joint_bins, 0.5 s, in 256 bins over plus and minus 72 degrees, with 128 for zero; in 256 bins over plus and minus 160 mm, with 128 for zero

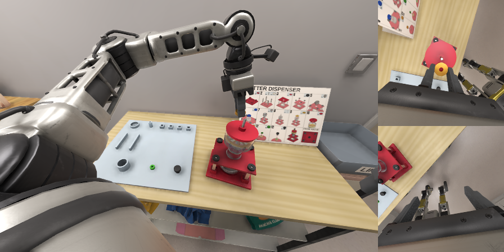R joints 117 48 -94 115 -67 97 -112, 366 -173 329, 0 0 -100, 0 -100 0, 110. L joints 105 44 -88 99 -77 85 -1, 473 142 319, 15 -23 -96, -84 -54 0, 30. Torso joints 466. Base. Head 39 39. Camera 107 53 530, 60 49 -63, 63 -78 0

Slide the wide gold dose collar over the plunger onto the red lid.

128 128 128 128 128 128 128 255 127 127 127 128 127 127 128 46 128 128 128 128 128 128
